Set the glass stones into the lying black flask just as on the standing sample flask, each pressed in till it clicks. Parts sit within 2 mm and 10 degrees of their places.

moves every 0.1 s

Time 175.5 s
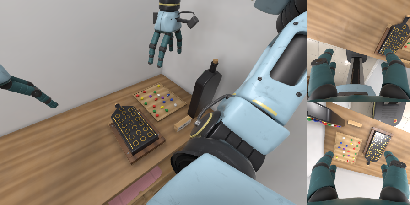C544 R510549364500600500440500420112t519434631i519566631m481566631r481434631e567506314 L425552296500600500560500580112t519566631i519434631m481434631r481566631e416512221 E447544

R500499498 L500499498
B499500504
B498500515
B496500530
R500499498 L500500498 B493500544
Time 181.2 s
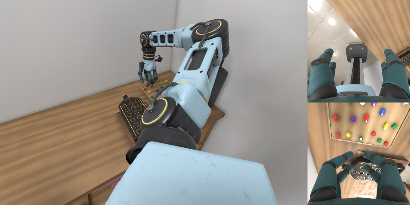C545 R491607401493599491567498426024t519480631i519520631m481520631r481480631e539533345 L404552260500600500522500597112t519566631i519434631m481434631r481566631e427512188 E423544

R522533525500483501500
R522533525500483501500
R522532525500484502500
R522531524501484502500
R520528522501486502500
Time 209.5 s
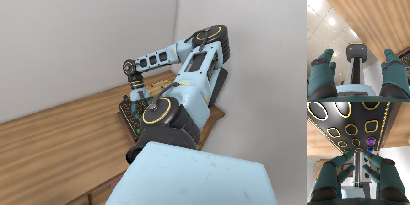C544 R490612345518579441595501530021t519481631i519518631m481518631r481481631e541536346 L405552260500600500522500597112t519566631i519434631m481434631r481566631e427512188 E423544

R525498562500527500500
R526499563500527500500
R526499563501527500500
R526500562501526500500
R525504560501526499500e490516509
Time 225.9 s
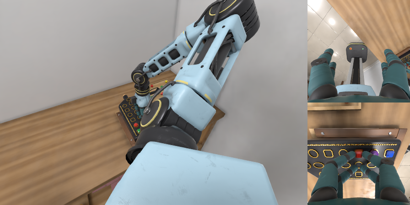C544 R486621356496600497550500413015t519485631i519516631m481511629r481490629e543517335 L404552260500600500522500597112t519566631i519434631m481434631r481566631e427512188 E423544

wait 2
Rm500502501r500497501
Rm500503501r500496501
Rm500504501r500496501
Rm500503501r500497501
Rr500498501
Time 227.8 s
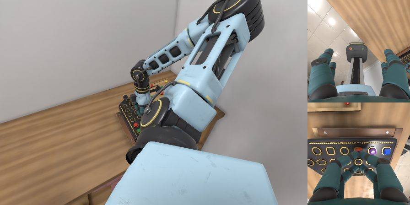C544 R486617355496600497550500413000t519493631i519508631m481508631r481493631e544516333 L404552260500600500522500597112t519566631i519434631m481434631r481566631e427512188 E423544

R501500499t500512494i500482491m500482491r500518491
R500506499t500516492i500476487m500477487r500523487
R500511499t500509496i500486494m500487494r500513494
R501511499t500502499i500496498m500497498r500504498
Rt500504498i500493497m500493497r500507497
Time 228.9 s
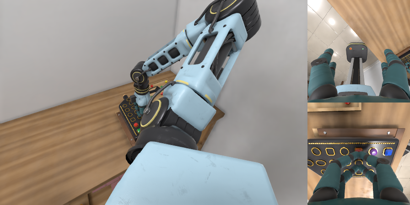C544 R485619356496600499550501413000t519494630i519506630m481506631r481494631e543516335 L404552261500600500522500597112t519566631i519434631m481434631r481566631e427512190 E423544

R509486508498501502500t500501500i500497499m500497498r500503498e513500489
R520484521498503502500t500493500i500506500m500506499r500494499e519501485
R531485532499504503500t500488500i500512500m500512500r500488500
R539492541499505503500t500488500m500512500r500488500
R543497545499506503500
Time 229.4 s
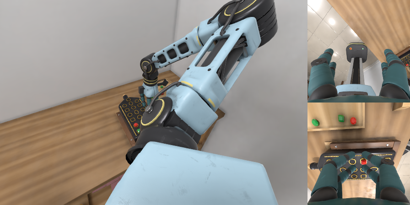C544 R495614366493600497546500411017t519483631i519516631m481516631r481484631e549517330 L404552260500600500522500597112t519566631i519434631m481434631r481566631e427512189 E423544

R544504548499506503500
R544510548499506503500
R543518546499506502500
R541524542499506502500
R536526536500505502500e501526515
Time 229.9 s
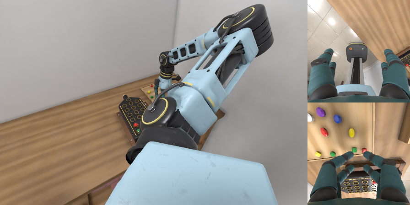C545 R511620384488599494539499408021t519481631i519518631m481519631r481481631e552524331 L404552260500600500522500597112t519566631i519434631m481434631r481566631e427512188 E423544

R528525528500505501500e500524513
R516520517501503501500
R507515508
R501509502
hold
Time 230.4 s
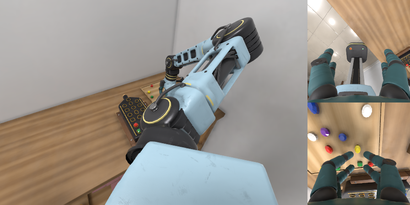C545 R516627390487599495536500407021t519481631i519518631m481519631r481481631e552530335 L404552260500600500522500597112t519566631i519434631m481434631r481566631e427512188 E423544

R500501499
hold
hold
R501506501
R501512502500501500500
R500514502
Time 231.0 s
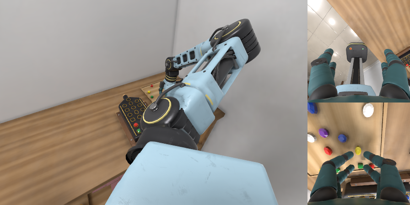C544 R516630391487599495535500406021t519481631i519518631m481519631r481481631e551531336 L404552260500600500522500597112t519566631i519434631m481434631r481566631e427512188 E423544

R501512501
R500508499
R501505499t500504500i500496500m500496500r500504500
hold
Rt500504500i500496500m500496500r500504500
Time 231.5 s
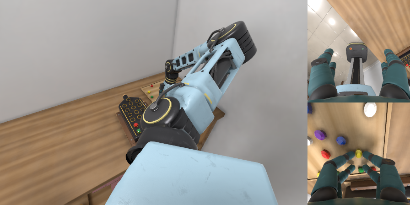C544 R516632391487599495535500406016t519484631i519516631m481516631r481484631e550533338 L404552260500600500522500597112t519566631i519434631m481434631r481566631e427512188 E423544

Rt500504500i500496500m500496500r500504500
Rt500502500i500496499m500496499r500504499
Ri500496499
R500499499t500502499i500495499m500497499r500503499
R500489499500499500500
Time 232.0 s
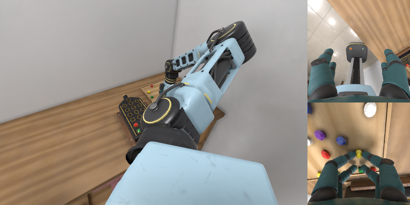C544 R516632391487599495535500406012t519486631i519514631m481512630r481488630e550533338 L404552260500600500522500597112t519566631i519434631m481434631r481566631e427512189 E423544

R498476497500497500500
R494463488500485500500
R489456477500471500500
R484459467500460500500e512486481
R480467459500455500500
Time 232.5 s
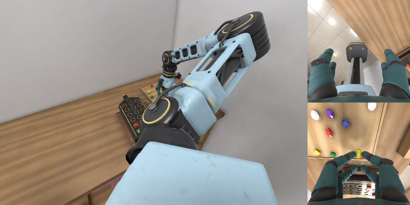C544 R512619384489599492561500421012t519486631i519514631m481511630r481489630e553527332 L404552260500600500522500597112t519566631i519434631m481434631r481566631e427512188 E423544

R477478455500453500500
R475487452499452500500
R473493450499451500500
R472497448499451500500e502500498
R472499447499451500500
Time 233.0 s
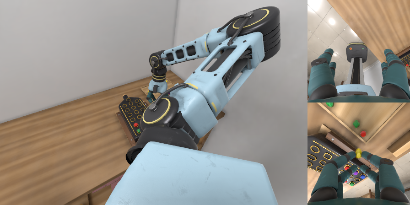C544 R502615366497599488596500474012t519486631i519514631m481511630r481489630e555524328 L404552260500600500522500597112t519566631i519434631m481434631r481566631e427512189 E423544

R471500446499452501500
R471501446499452501500
R471502448499453501500
R474503455499458500500
R478505464499465500500
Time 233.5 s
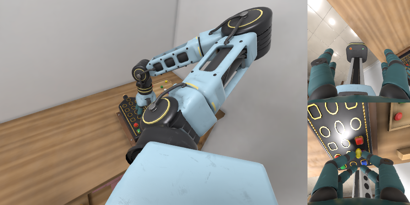C544 R491615347505599488594499535012t519486631i519514631m481511630r481489630e553524331 L404552260500600500522500597112t519566631i519434631m481434631r481566631e427512189 E423544

R486507475499477500500
R493508484
hold
R501503496500498501500
hold
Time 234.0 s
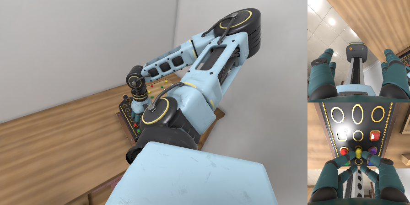C544 R488618342507599488587500549012t519486631i519514631m481511630r481489630e550525335 L404552260500600500522500597112t519566631i519434631m481434631r481566631e427512188 E423544

hold
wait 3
R500501499
R500504499500499500500e499505504
R500506499
R500506499i500497499
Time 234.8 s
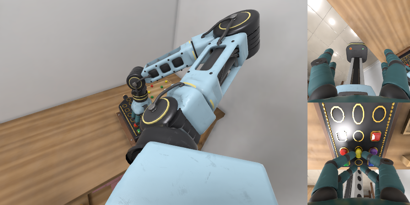C544 R488619342507599488587500550012t519486631i519514631m481511630r481489630e550526335 L404552260500600500522500597112t519566631i519434631m481434631r481566631e427512189 E423544

Rt500501500i500499500
R500502499t500499500i500501500m500501500r500499500
Rt500498500i500502500m500502500r500498500
hold
hold
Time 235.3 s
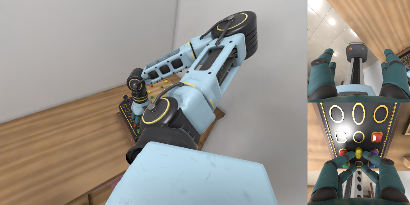C544 R488621342507599488587500550016t519484631i519516631m481513630r481487630e549527336 L404552260500600500522500597112t519566631i519434631m481434631r481566631e427512188 E423544

Ri500501500m500502500r500498500
Rm500503501r500497501
Rr500497501
Rr500497501
Rm500502501
hold
Rt500499500
R501498499
R501493499
R501487499t500504500i500494500m500495500r500504500
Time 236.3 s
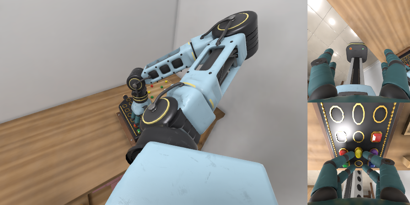C544 R488620342507599488587500550017t519483631i519516631m481516631r481484631e550527336 L404552260500600500522500597112t519566631i519434631m481434631r481566631e427512188 E423544

R501488499
Rm500495500r500505500
Rt500504500i500494500m500495500r500505500
Rt500504500i500494500m500495500r500504500
Rt500504500i500494500m500495500r500505500
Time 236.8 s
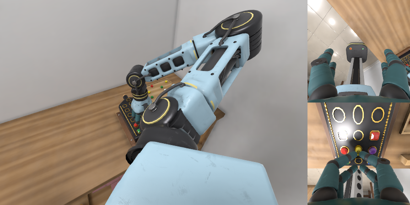C544 R488617342507599488587500550002t519490631i519508631m481509631r481490631e551526334 L404552260500600500522500597112t519566631i519434631m481434631r481566631e427512188 E423544

Rt500504500m500495500r500505500
Rt500504500i500497500m500496500
R501500499t500504500r500504500
R501506499t500503499i500493497m500493497r500506498
R501512499t500503499
R501512499t500503498m500492497r500507497
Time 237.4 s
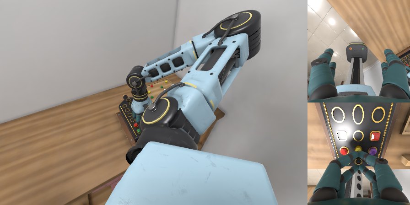C544 R488618342507599488587500550000t519493631i519506632m481506632r481493632e550526335 L404552261500600500522500597112t519566631i519434631m481434631r481566631e427512189 E423544

Rt500506498i500488496m500489496r500510496
hold
Rm500490495
Ri500488495
hold
R501506499t500505498i500489495
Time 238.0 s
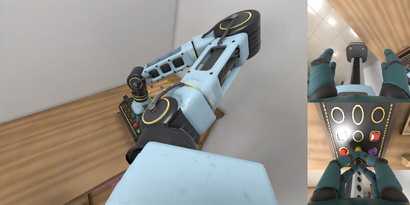C544 R488619343506599490587500550000t519493631i519506632m481505632r481494632e550526336 L404552261500600500522500597112t519566631i519434631m481434631r481566631e427512190 E423544

R504496502497500498500t500501499i500495497m500496497r500504497
R510486508496500498500t500493500i500506499m500507499r500494499
R523483521493500496500t500488501i500514500m500514500r500487500
R536484532491500495500t500489500i500515500r500487500e509499490
R545490540489500493500m500510500e505502496
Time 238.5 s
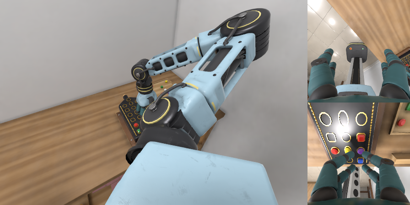C545 R494615347509598484587500550016t519483631i519515631m481515631r481485631e553525332 L405552261500600500522500597112t519566631i519434631m481434631r481566631e427512188 E423544

R549496545488500493500t500497500e501505502
R550500548488500493500i500502500
R550504549488499492500
R550508548489499492500
R549511548489499492500
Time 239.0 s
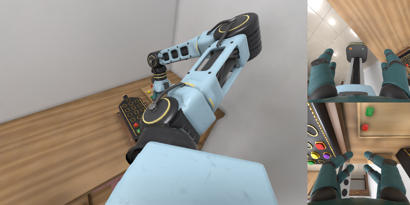C545 R515615367519592466587501550024t519480631i519520631m481520631r481480631e551528335 L404552260500600500522500597112t519566631i519434631m481434631r481566631e427512188 E423544

R549514548489499492500
R548517548489499492500
R548518548489499492500
R547518547489499492500
R542516542491499493500
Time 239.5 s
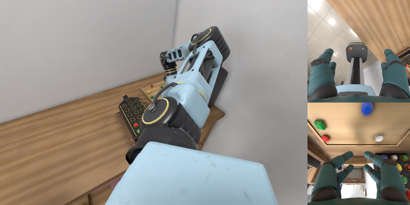C545 R534622386527583451587502550024t519480631i519520631m481520631r481480631e540538346 L404552260500600500522500597112t519566631i519434631m481434631r481566631e427512188 E423544

R535514534493499494500
R525510520496499495500
R515507507
R508504500
hold
